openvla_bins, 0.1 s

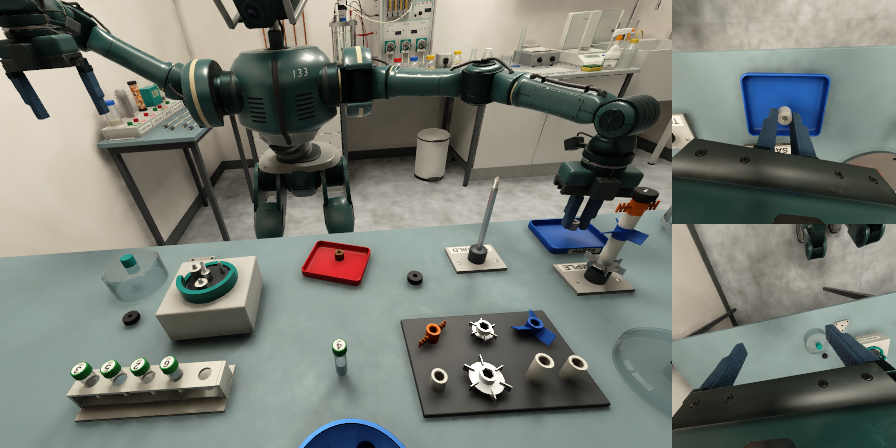R -516 -223 588, 7 82 57, 100 -8 -1, 110. L 482 -4 607, 7 81 58, 97 7 -22, 18. Base. Camera 1203, -7 -82 -57

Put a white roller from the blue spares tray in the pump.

128 128 128 128 128 128 255 127 115 119 128 128 128 29 128 128 128
